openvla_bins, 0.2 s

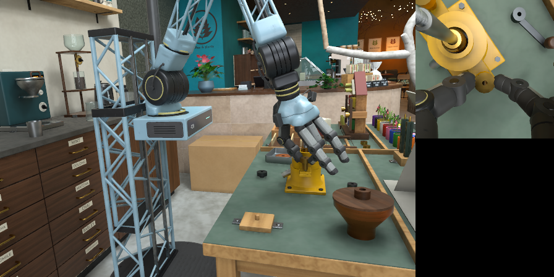R 264 48 841, 34 88 33, 56 10 -82, 21, tips 0 -23 175, 30 96 176, 0 21 177, -30 103 174. Camera 349, -6 -98 -21

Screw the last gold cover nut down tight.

127 128 128 132 185 141 10 128 128 128 128 128 128 128 128 128 128 128 128
